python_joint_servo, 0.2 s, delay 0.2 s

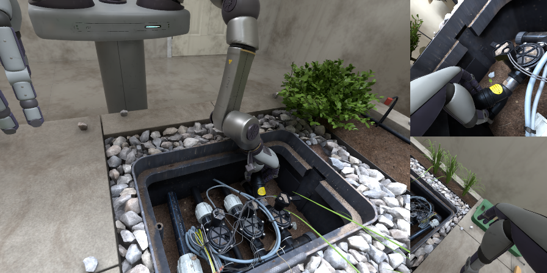R joints 6 35 102 107 -13 -124, 557 -241 816, 0 0 -100, 100 0 0, 106, tips 16 -12 136, 28 115 137, 6 116 138, -18 116 134. L joints 8 99 65 -93 53 143, 576 266 416, -14 1 -99, -35 -94 4, 43, tips 16 -23 136, 25 -84 138, 5 -82 139, -14 -81 134. Camera 875 -183 967, -63 45 -63, 50 86 11
right.servo_j([0.101, 0.605, 1.773, 1.868, -0.224, -2.172])
right.gripper.move(0.106)
right.move_thumb(0.016, -0.012, 0.136)
right.move_index(0.028, 0.115, 0.137)
right.move_middle(0.006, 0.116, 0.138)
right.move_ring(-0.018, 0.116, 0.134)
left.servo_j([0.133, 1.733, 1.126, -1.619, 0.917, 2.491])
left.gripper.move(0.043)
left.move_thumb(0.016, -0.023, 0.136)
left.move_index(0.025, -0.084, 0.138)
left.move_middle(0.005, -0.082, 0.139)
left.move_ring(-0.014, -0.081, 0.134)

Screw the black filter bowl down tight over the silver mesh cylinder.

left.servo_j([0.133, 1.735, 1.124, -1.619, 0.919, 2.490])
left.gripper.move(0.060)
left.move_thumb(0.016, -0.013, 0.136)
left.move_index(0.026, -0.089, 0.138)
left.move_middle(0.005, -0.090, 0.138)
left.move_ring(-0.015, -0.090, 0.134)
